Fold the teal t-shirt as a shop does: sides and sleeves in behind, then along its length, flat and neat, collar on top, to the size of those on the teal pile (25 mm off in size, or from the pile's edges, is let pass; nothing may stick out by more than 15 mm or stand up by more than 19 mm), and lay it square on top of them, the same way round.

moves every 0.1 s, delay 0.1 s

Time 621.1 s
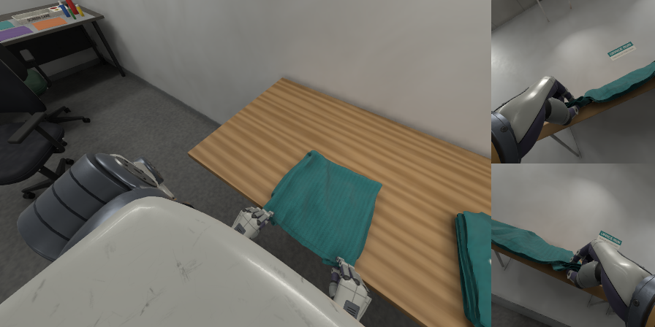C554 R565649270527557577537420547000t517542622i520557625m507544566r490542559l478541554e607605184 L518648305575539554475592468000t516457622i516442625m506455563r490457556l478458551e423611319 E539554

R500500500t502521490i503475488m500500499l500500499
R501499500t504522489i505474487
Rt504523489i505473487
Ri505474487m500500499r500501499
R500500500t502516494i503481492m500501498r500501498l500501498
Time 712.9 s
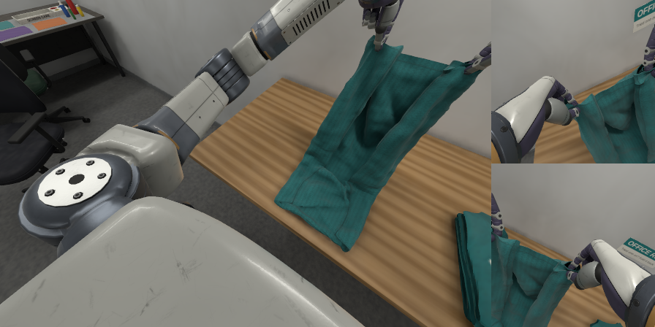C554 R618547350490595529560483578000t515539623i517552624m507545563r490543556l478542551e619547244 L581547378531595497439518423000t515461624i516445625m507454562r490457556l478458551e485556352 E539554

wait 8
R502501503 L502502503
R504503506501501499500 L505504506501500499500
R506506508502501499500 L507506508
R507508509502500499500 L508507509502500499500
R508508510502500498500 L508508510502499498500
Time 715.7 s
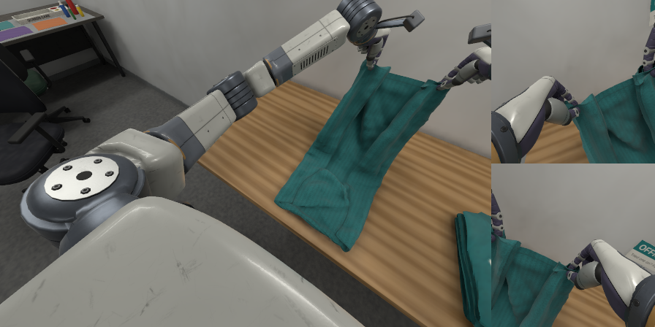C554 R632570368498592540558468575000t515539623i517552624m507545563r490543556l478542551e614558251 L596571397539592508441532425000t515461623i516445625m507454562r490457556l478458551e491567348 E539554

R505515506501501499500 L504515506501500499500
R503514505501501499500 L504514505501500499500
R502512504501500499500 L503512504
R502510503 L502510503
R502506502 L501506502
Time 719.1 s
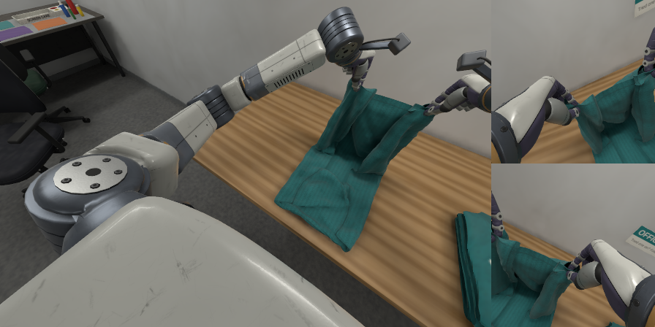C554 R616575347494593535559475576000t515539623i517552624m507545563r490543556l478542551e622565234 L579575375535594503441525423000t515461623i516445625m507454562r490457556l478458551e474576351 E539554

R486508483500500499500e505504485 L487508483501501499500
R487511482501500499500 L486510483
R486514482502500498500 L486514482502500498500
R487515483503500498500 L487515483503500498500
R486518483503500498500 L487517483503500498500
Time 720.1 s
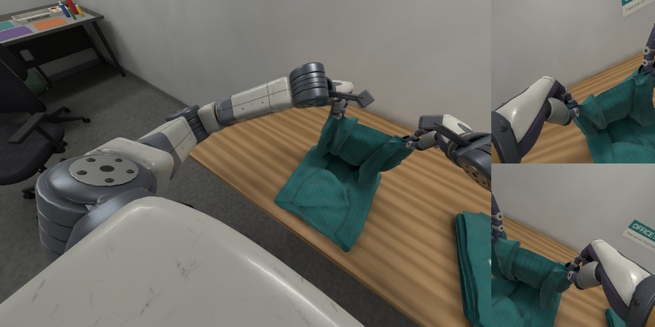C554 R603589330500591542558465574000t515539623i517552624m507545563r490543556l478542551e624576218 L566589358541591510443535426000t515461623i516445625m507454562r490457556l478458551e456590346 E539554

R487518484504500497500e499511484 L488518484503500498500e481510494
R488519484504500497500 L488519484504500498500
R488519484503499497500 L488519484504501497500
R488519485503500497500 L488519485504500497500
R488520485504500497500 L488520485504500497500
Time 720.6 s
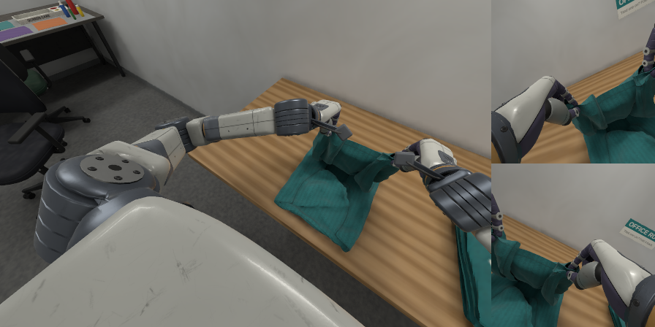C554 R597597322505588548556458572000t515539623i517552624m507545563r490543556l478542551e623582210 L560598351546588516444542428000t515461623i516445625m507454562r490457556l478458551e447596342 E539554

R488520485504500497500 L488520485504500497500
R489520485504500497500 L488520485504500497500
R488519485504500497500 L489519485504500497500
R488520485504500497500 L488520485504500497500
R488519485504500497500e494512485 L488519485504500497500
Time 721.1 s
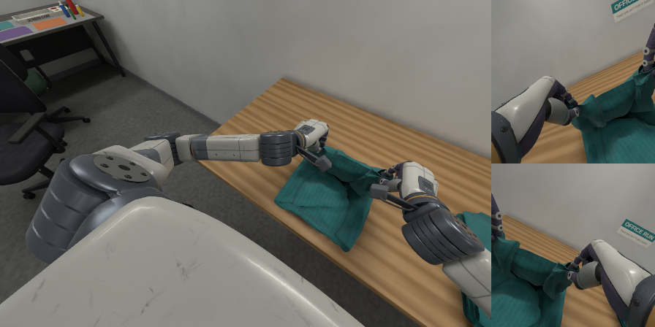C554 R591607315509584554553450569000t515539623i517553624m507545563r490543556l478542551e620590202 L555607343550584522447550432000t515461623i516445625m507454562r490457556l478458551e438602335 E539554

R489519486504500497500e494511486 L488519485504500497500
R489518486505500497500e492512486 L489518485504500497500
R489518486505500496500e491513485 L489518485504500497500
R488518486504500496500e491512486 L490518486505500496500
R489518486504500496500 L489518487505500496500
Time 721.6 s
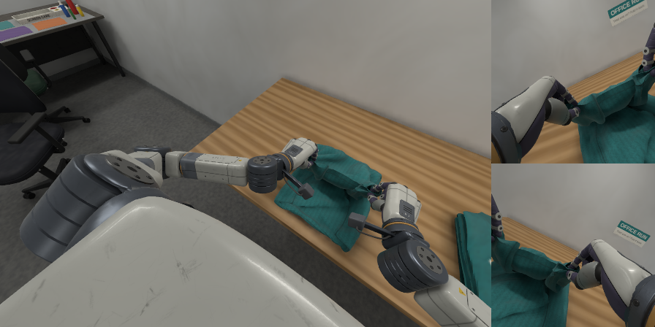C554 R585616308514579560550442564000t515539623i517553624m507545563r490543556l478542551e616596195 L549616336554579528450557435000t515461623i516445625m507454562r490457556l478458551e429607327 E539554

R489518486505500497500 L489518487504500497500e485506486
R490517487505500497500 L490517487504500497500e486505487
R490516487504500497500 L490516487505500496500
R491516488504500496500 L490516487505500496500
R490517487504500496500 L490516487504500497500
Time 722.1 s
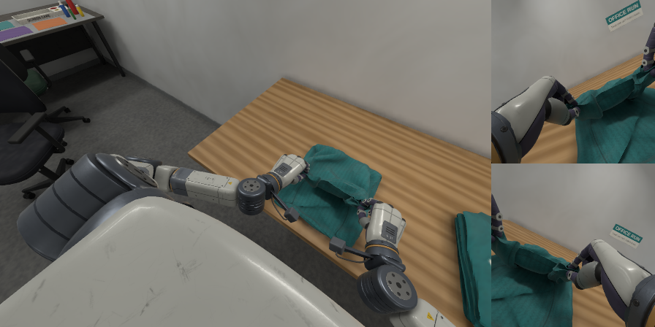C554 R580624302518573566547435560000t515539623i517553624m507545563r490543556l478542551e611601189 L544624330559573534454566441000t515461623i516445625m507454562r490457556l478458551e422610319 E539554

R490515488505500497500 L491516487504500497500
R491515488505500497500 L491515487504500497500
R491514488504500497500 L491514488504500497500
R491513489504500497500e494505494 L491513489504500497500
R491513489504500497500 L492513490504500497500
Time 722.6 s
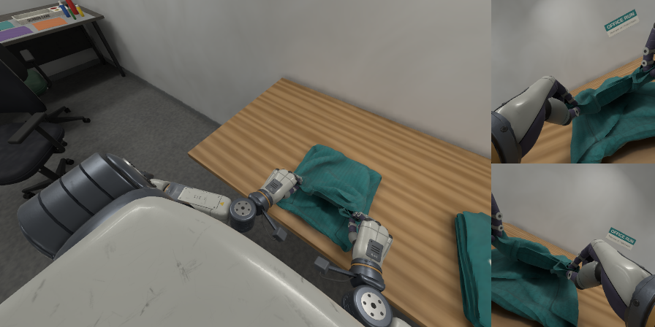C554 R576631296522567571543428554000t515539623i517553624m507545563r490543556l478542551e607605184 L539632324563567539457572445000t515461623i516445625m507454562r490457556l478458551e417612312 E539554

R492513490504500497500 L492513490504500497500
R492512490503500497500 L492512490504500497500
R492510490503500497500 L492511490503500497500
R493510490503500497500 L492509490503500497500
R493509491503500498500i507467480 L493508491503500497500
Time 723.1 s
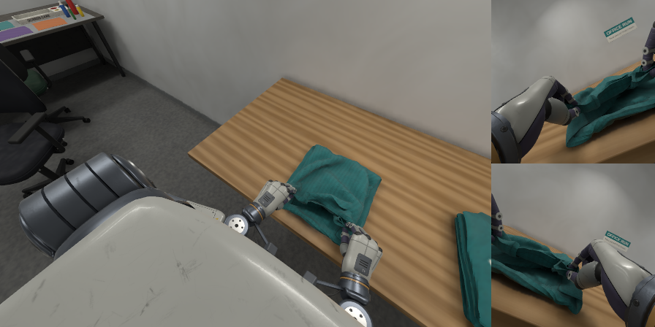C554 R572636291525562575539423550000t515539623i517553624m507545563r490543556l478542551e604607182 L536637319566562543461577450000t515461623i516445625m507454562r490457556l478458551e415613308 E539554

R493507491503500498500 L493507491503500498500e497500498
R493506491503500498500 L493506491503500498500
R493505492503500498500 L493505492
R494505493502500498500t505535481 L494505492502500498500
R496503495
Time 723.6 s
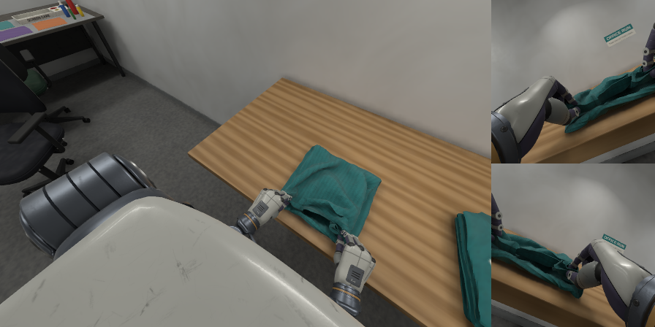C554 R568640287528556578536419546000t515539623i517552624m507545563r490543556l478542551e601609179 L532640314568557546464581454000t515461623i516445625m507454562r490457556l478458551e413613305 E539554

L499501498
Ri507467479
L500500500
hold
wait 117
R500499499503500498500t504532483i506469481 L499499500503500498500t501486495i502514494m499501501
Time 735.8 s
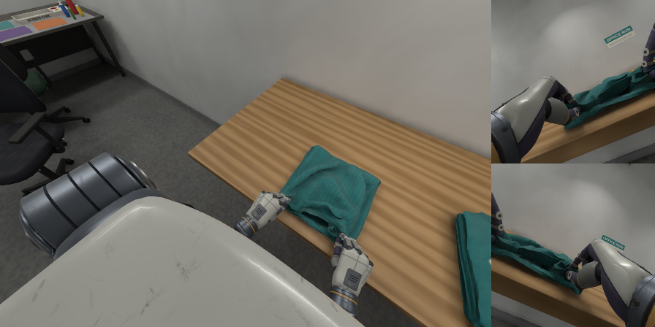C554 R568640286528556578535418546000t515539623i517553624m507545563r490543556l478542551e600610179 L532641314569556546465582454000t515461623i516445625m507454562r490457556l478458551e413613305 E539554

R499499498507500495500t502516493i503485492m500500502r500498503l500500502 L498499499506500495500t501498499i501503498m499500502r500502502l501501502
R499499498509500493500t500492500i499510500m500499507r500498507l501498506 L498499499509500493500t500513501i499488500m500501505r500502506l501502505
R499499499509500493500t499480501i497522501r500498506l501498505 L499499499510500493500t500521501i499481500m500501510
R500499500509500493500t499477501i496524501m500500506l500499503 L500498500509500493500t499521501i498480501r500501504l500501504
R500498500509500493500t499484501i498516501m499501504r500500502l500500502 L500498500508500494500t499512500i499489500r500500502
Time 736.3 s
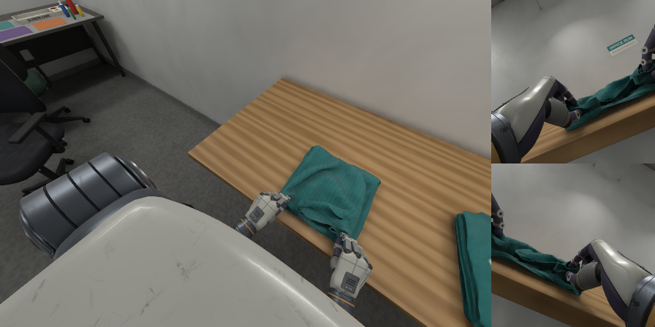C554 R568639285533543584527411535013t515528624i516567625m507544569r490541562l479540556e599612180 L531639314574543552473590465016t515475624i515431625m507456570r490459561l479460556e415615304 E539554

R500498500507500494500t500495500i500505500m499499505r500500502 L500498500507500494500t500504500i500497500m500500502r500500502l500500502
R499498500506500496500r500500502l500500502e500502506 L500498499506500495500r500500502
R499498500504500497500i500499500m500500501r500500502 L500498500505500497500r500500502l500500502
R500497500503500498500m501500500l500500501 L500497500503500498500m500500501r500500502
R501497500502500498500 L500498501502500498500
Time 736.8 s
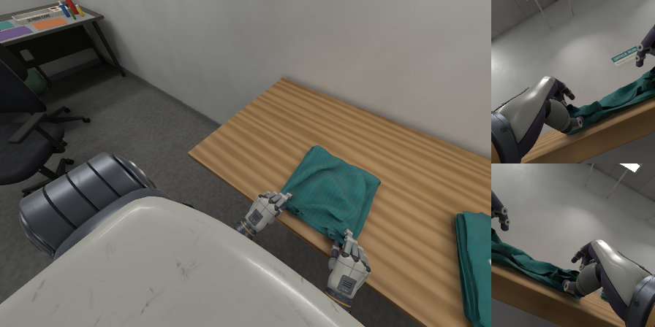C554 R568638285536531588520405525027t515518624i515576625m506544574r490541565l478540558e598613182 L531638314576531556480595475027t515482624i515425625m506456574r490459565l478461559e416616304 E539554

R501497500502500498500m500500501r500499501 L500497500502500498500t500499500l501500501
R501497501l501499501 L501497500
R501496501 L501497501
R501496501 L501497501
R501497501 L500497501
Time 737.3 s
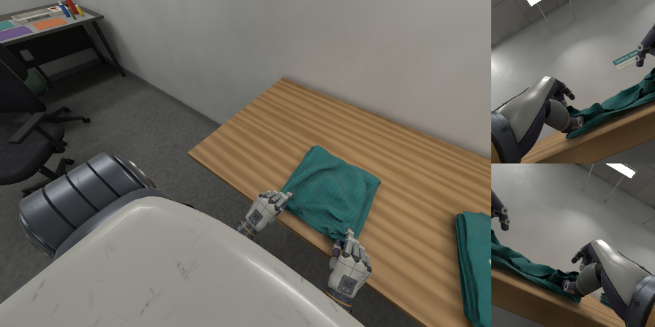C554 R568636286536528589518404523027t515518624i515576625m506544574r490540566l479539559e598612182 L532636314577528557482596477026t515482624i515425625m506456574r490459566l479461560e417616305 E539554

hold
hold
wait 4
R501500500498500502500t500499500i500501500 L500500502497500502500t500501500i500499500
R502499501495500504500 L500499504495500504500
R503499501493500506500 L499499505493500506500
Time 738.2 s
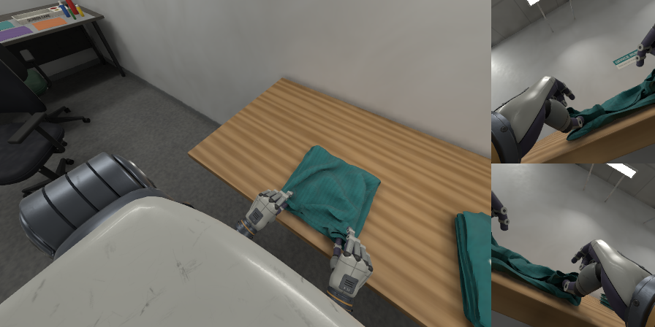C554 R569636286536531588519405525027t515518624i515576625m506544574r490540566l479539559e599612181 L532636315577531556480595475027t515482624i515424625m506456574r490459566l479461560e416615305 E539554

R503499502493500506500 L499499505493500506500
R504500502491500507500 L499499506491500507500
R506499503489500508500 L500499507489500508500
R506499504488500509500 L500499508488500509500
R506499504488500509500 L500499508489500509500
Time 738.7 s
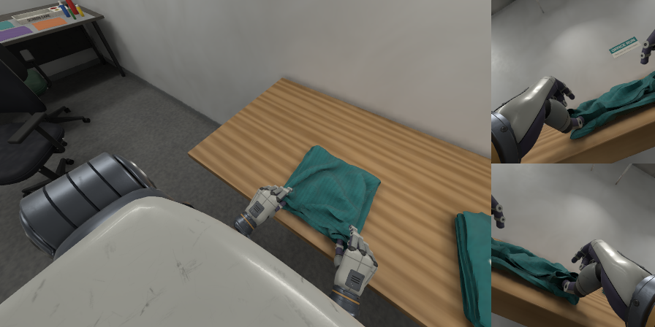C554 R571636287531548582531413539028t515517624i515577625m506544575r490540566l479539559e602608179 L531636317572548550469587460028t515482624i515424625m506456574r490459566l479461560e412612307 E539554

R506500505489500509500 L501500508489500509500
R506500506490500508500 L503500507489500508500
R506500507490500508500e509493505 L505499506490500508500
R505499507491500507500t500505500i500495500 L505499505491500507500t500495500i500504500
R503499504494500505500 L503500503494500505500
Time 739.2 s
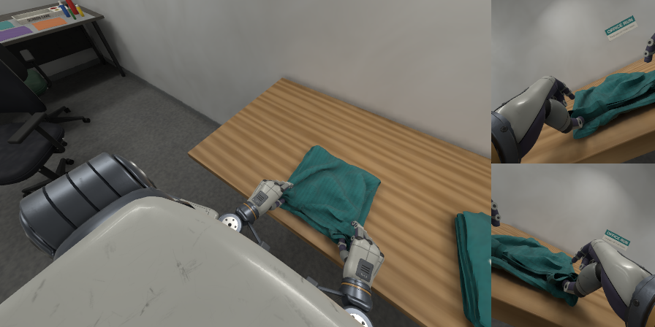C554 R573637290523566571542427554028t515517624i515576625m506544575r490540566l479539559e606605180 L532637320563567539458573446027t515482624i515424625m506456574r490459566l479461560e412610310 E539554

Ri500495500 L500501501t500495500i500504500
R499501499t500503500i500495500 L498501499t500496500i500504500
R498502498t500503500i500495500 L498502498t500496500i500504500
R498503498i500495500 L499502498t500496500i500504500
R498503498t500503500i500495500 L499503498t500495500i500504500
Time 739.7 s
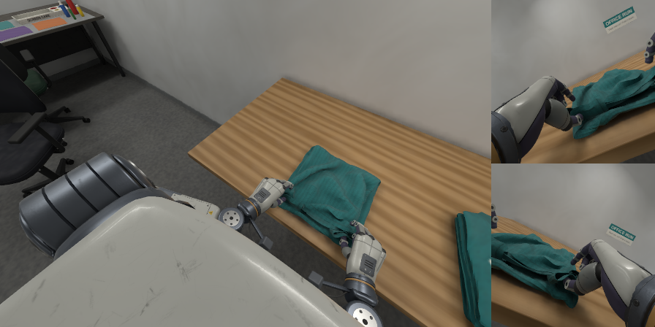C554 R573637290521569569544431557018t515523624i515569625m506544575r490540566l479539559e606605180 L532637320561570537456569443017t515475625i515430625m506456574r490459566l479461560e411609310 E539554

R498503498t500503500i500495500 L498503498t500495500i500504500
R498503498t500503500i500495500 L498503498t500495500i500504500
R499502498t500503500i500495500 L498502498t500496500i500504500
R499502498t500504500i501494500 L499502498t500496500i500504500
R499502498i501494500 L499502498t499495500i500504500
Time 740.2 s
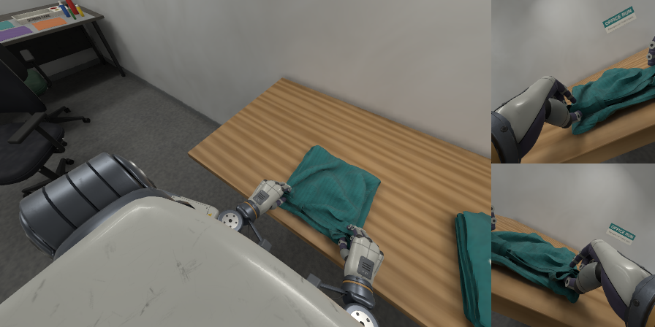C554 R572638289521569569544431557010t515527624i515561626m506544575r490540566l479539559e605605179 L531639319561570537456569443008t516469625i516436625m506456574r490459566l479461560e411610309 E539554

R499503498t500504500i501494500 L499502498t499495500i500504500
R499502498t499504500i500494500 L498502498t499495500i500504500
R498502498i500494499 L498502498t500495500i500504500
Rt500504500i501494499 L499502499t500495500i500504500
R499502499t500504500i501494498 L499502499t500495500i500505500
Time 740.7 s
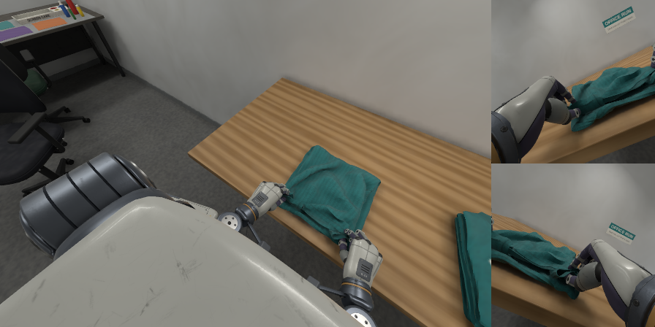C554 R572639288521569569544430557001t515532624i516552626m506544575r490540566l479539559e604606179 L531640318561570537456569443000t515462625i516442625m506456574r490459566l479461560e410610309 E539554

Rt500505500 Lt500494500i501505500
Rt500506500 Lt500494500i501506500
Rt500507499 Lt500493499i501507499
Rt500506499 Li501508498
Rt501517495i502487495m500500498r500500499l500500499 Lt501486496i502511496m500500499
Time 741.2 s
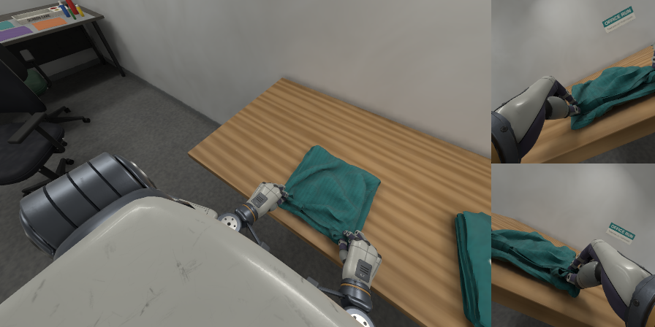C554 R572640287521569569544431557000t515535625i517552626m506544575r490540566l479539559e604606179 L530640318561570537456569443000t515460626i516444627m506456574r490459566l479461560e410610308 E539554

Rt503530487i505473486m500500497r500500497l500500497 Lt503471489i505526489m500500497r500500498l500500498
Rt505540478i508463476m500500497 Lt505458479i508538479r500500497
Rm500500497r500500497l501501497 Lt506455475i509542474m500500497l501500497
Rm500500497r500500497l501501498 Li509542475m500500497r500500497
Rt506538479i508463477m500500497l501501498 Lm500500497r500500497l501499498
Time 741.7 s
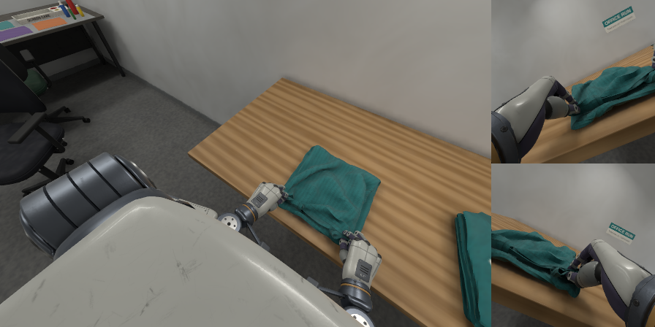C554 R572640287521569569544431557000t514538624i517552625m506544571r490540562l479540556e604606179 L530640318561570537456569443000t515458626i516444627m506456571r490459563l479461557e410610308 E539554

Rm500500497r500500497l500500498 Lm500500497l500500498
Rm500500497l500500498 Lm500500497r500500497l500500498
Ri508462476m500500497r500501497l500500498 Lm500500497l500500498
Rm500500497l500501498 Lm500500497r500499497l500499498
Rm500500497r500501498 Lm500500497l500499498
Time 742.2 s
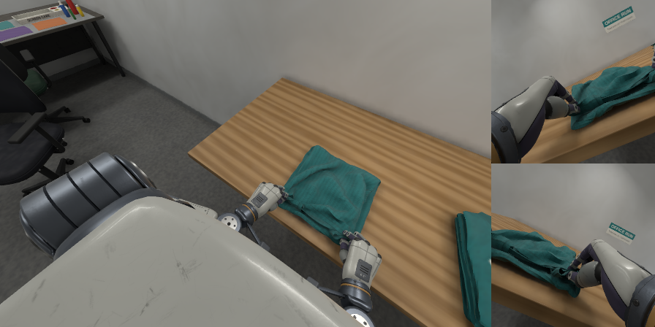C554 R572640287521569569544431557000t513539624i517551626m506544566r490540558l479540553e604606179 L530640318561570537456569443000t515458626i516444627m506456566r490460559l479460554e410610308 E539554

Rr500501498l500501499 Lr500499498l500499498
Rm500501498l500501499 Lm500499498
Rr499501499 Lr500499499l500499499
Rr499502499
Lr499499499
Lr499499499
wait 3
R500497499 L500498500
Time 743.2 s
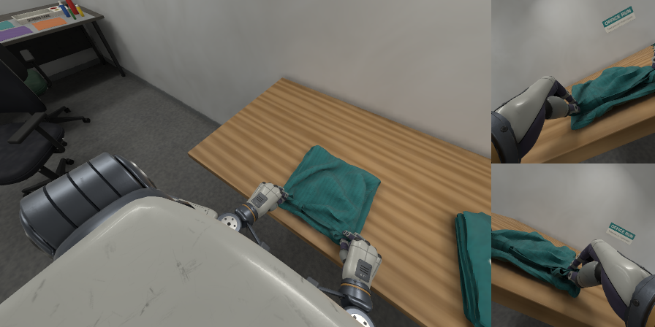C554 R572640287521569569544431557000t513539624i517551626m506545563r490543556l478542551e604606179 L530640318561570537456569443000t515458626i516444627m506455563r490457556l478458551e410610308 E539554

R501495498 L499495500
R501493498 L499493500
R501493498 L499493500e499496505
R501493498 L499493500
R502493498 L499493501
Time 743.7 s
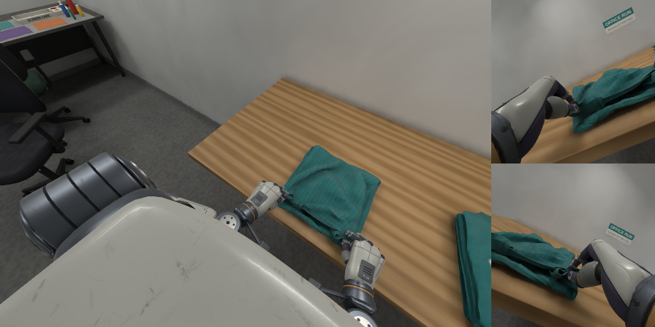C554 R572637286521569569544431557000t513539624i517551626m506545563r490543556l478542551e605604178 L530637318561570537456569443000t515458626i516444627m506455563r490457556l478458551e410608310 E539554

R502493498 L499494500
R501493498 L499493500
R501494498 L499493500
R501493497 L499493501
R501493497 L499494501
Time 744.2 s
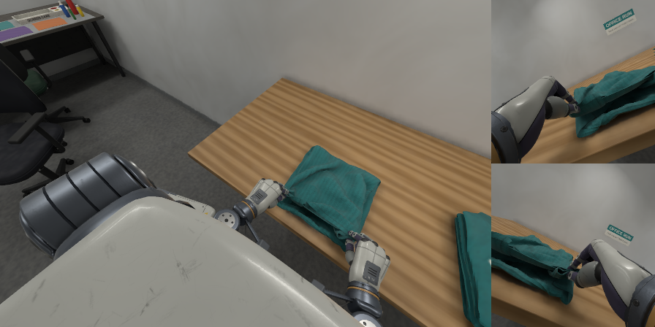C554 R573633285521569569544431557000t513539624i517551626m506545563r490543556l478542551e606603176 L529634318561570537456569443000t515458626i516444627m506455563r490457556l478458551e409607310 E539554

R501493497 L499493500
R501494498 L499493500
R501494498 L499493500
R501496499 L499496500
hold
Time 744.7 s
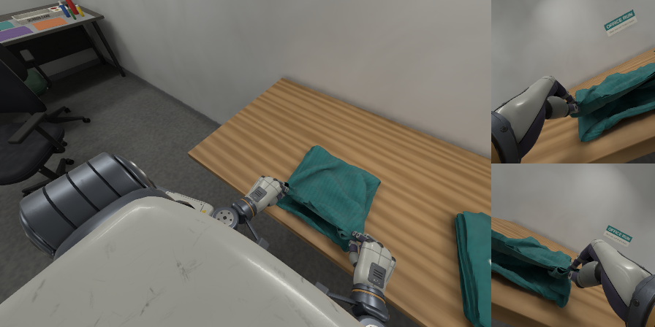C554 R573631284521569569544431557000t513539624i517551626m506545563r490543556l478542551e607601175 L529631318561570537456569443000t515458626i516444627m506455563r490457556l478458551e409607311 E539554

hold
hold
R498501498501500499500 L498501498502500499500
R497503496503500498500 L497503497503500497500
R496504494504500497500e498502499 L495504495504500497500
R496504495504500496500 L495504495504500497500
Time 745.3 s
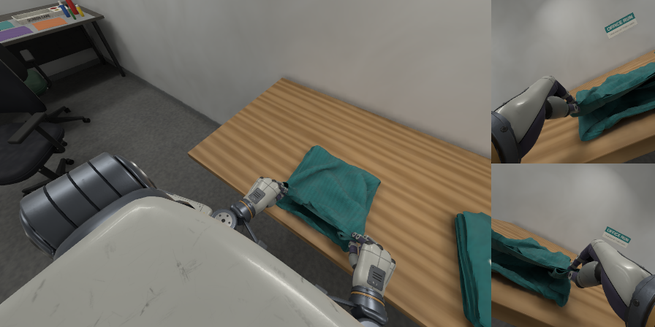C554 R572631283522567571543428554000t513539624i517551625m506545563r490543556l478542551e606602175 L528631317563567539458572445000t515458626i516444627m506455563r490457556l478458551e408606310 E539554

R496504496504500497500 L496505496504500497500
R496505496504500497500 L496506496504500497500
R496507496504500497500 L496506496504500497500
R496508496504500497500 L496507496504500497500
R497508496504500497500 L497508496504500497500
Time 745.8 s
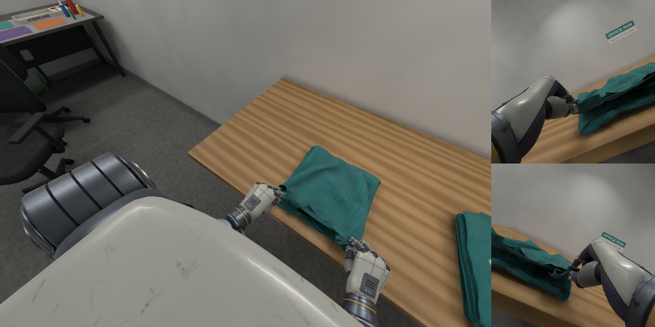C554 R570634281526560575538422549000t512539624i517551625m506545563r490543556l478542551e604604174 L526634316567560544461578451000t515458626i516444627m506455563r490457556l478458551e406607307 E539554

R498508497504500497500 L498509497504500497500
R498509497504500497500 L498509497504500497500
R498509497504500497500 L498509497504500497500
R498507498503500497500t512535481i507467478 L498508497503500497500
R499507499503500498500t511519489i503489491 L499507498503500497500
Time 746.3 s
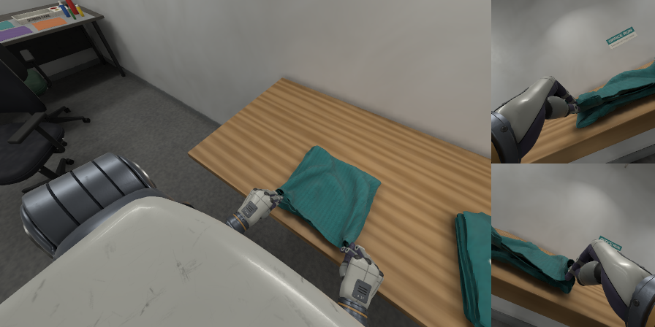C554 R570637280529554579535417544000t509558615i522525612m506546562r490543556l478542551e602606174 L525638314569555547465583456000t515458626i516444627m506455563r490457556l478458551e407608305 E539554

R499507499503500498500t509516492i501494496 L499506499503500498500
R500507499503500498500 L500506500503501498500
R500506499502500498500i502492494 L500506500502500498500
R499505500502500498500i503489491 L500506500502500498500
R499504500
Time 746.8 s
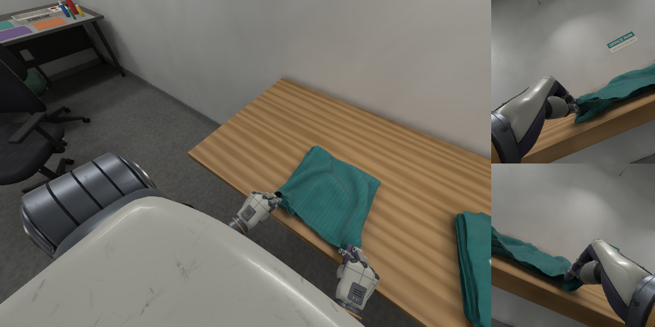C554 R569640280531549582531414540000t511559616i521527614m506547563r490543556l478542551e600608175 L525641314572549550469586460000t515458626i516444627m506455563r490457556l478458551e408610304 E539554

L500502500
Ri502490492
hold
Ri502492494
Ri502491493
Rt507510494i501496496m500497501r500500501 Lt505461480i508537479m500500501r500500501
Rt502491503i498516507m500499503r500499502l500499501 Lt502485493i503515493m500499503r500502503l501501503
Rt502464508i496538512m500497507r500498505l500499504 Lt500514499i499485500m500503507r500502505l501503505
Rt499463508i496549513m500495508r500498509l501498505 Lt501521500i499479499m500500508r500502508l500502504
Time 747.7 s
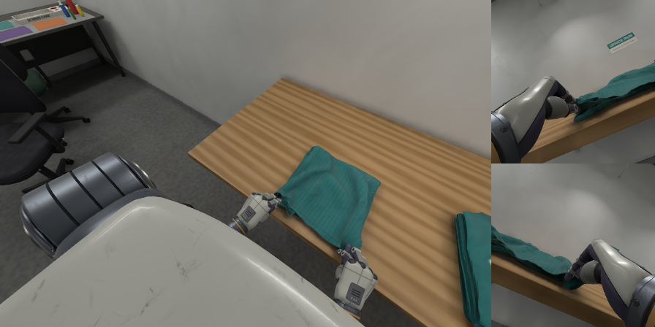C554 R569641280531549582531414540000t511558616i520530615m506547564r490542557l478541552e600608175 L525641314572549550469586460000t515459626i517444626m506455565r490459558l478459553e408610304 E539554

Rt499467506i497538509m500498508l501499504 Lt500529498i498476498m500501504
Rt503479502i498523502 Lt500518499i499487499m500500502r500500504l500500502
Rt504490501r500500502l500500502 Lt499508499i499496500m500501503r500500502
Rm500500501 Lt499501500i500501500l501500502
Rt503499501i499501500l500500502 Li500502500l501500502
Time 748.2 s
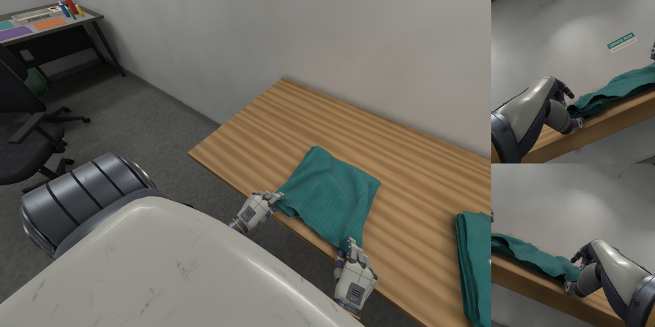C554 R569641280531549582531414540029t513517624i516577626m506544574r490541566l478540557e600608175 L525641314572549550469586460030t515484624i515421625m506457573r490460565l478461557e408610304 E539554

Ri499500500
R499499498 L499500499
R496498495t501499500 L498499498l500500501
R494496491l500499501 L496497495
R492494489 L494495492
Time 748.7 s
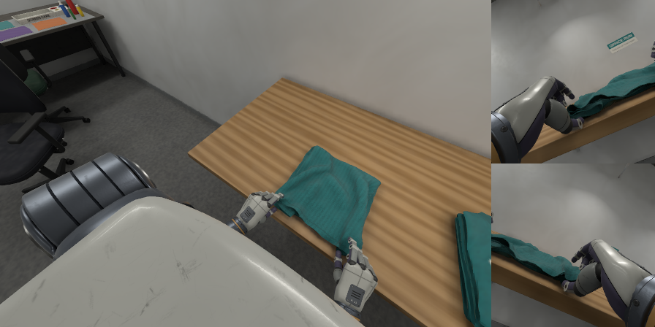C554 R568640278531549582531414540030t515516624i515578626m506544574r490541566l478540559e600608174 L524641313572549550469586460029t515484624i515423625m506457574r490460566l478461559e408610304 E539554

R492493490l501499501 L494494491
R493493493499500501500 L494494493499500501500
R495493494 L495494494498500501500
R496493495498500501500 L496494495498500501500
R497493496498500502500 L497493495498500502500
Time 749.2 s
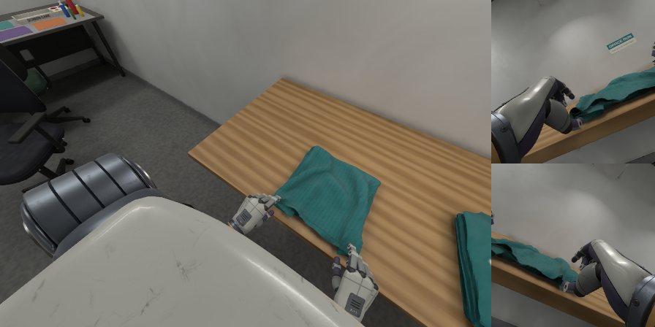C554 R565637274531550581532414541030t515516624i515578626m506544574r490540566l479539560e600607171 L521638310571550549468585459029t515484624i515423625m506457574r490460566l478461560e405608303 E539554

R499493498497500503500 L498492497497500503500
R500492499496500503500 L499492498496500503500
R500492500496500503500 L499492499496500503500
R501492500496500503500 L499491500496500503500
R501493500496500503500 L500491500496500503500
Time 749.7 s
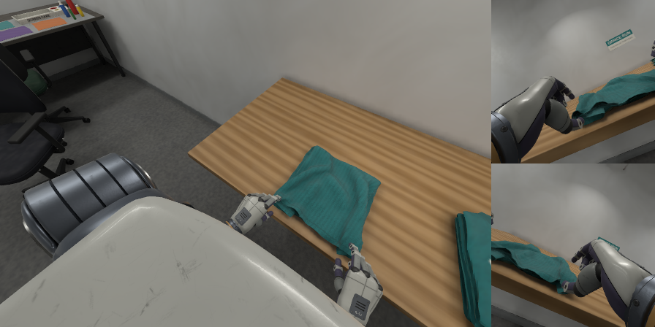C554 R565633273528557577536419546030t515516624i515578626m506544574r490540566l479539560e601604169 L520634308568557545464581453029t515484624i515423625m506457574r490460566l478461560e403606304 E539554

R501493500496500503500e506494501 L500491499496500503500
R501493500496500503500 L500491499496500503500
R501494500497500503500 L500493499497500502500
R500497500
hold
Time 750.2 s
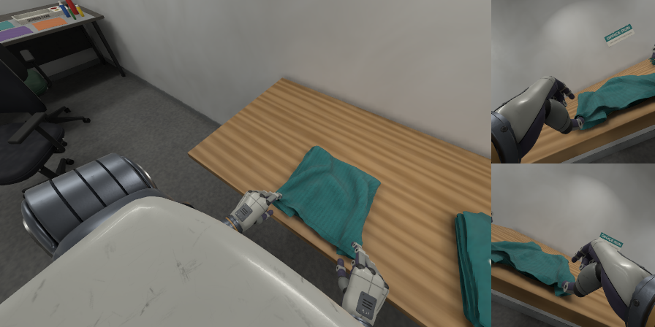C554 R565631273525562574540424551030t515516624i515578626m506544574r490540566l479539560e603602169 L520631308566562542460576449029t515484624i515423625m506457574r490460566l478461560e402605304 E539554

hold
R502502504498500501500t500489500i500511500
R505504507497500503500t500484500i500515500
R507505509496500504500
R507505509495500503500i500506499
R507506510495500503500t500498500
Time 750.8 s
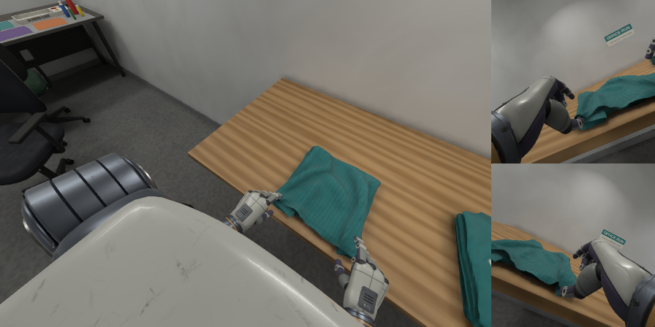C554 R567632276523566571543427554052t515501625i515592626m506544574r490540566l479539560e604602171 L520631308566562542460576449029t515484624i515423625m506457574r490460566l478461560e402605304 E539554

R507506510495500503500
R507505509496500503500
R506503508496500503500
R506503508497500503500
R506503509497500503500
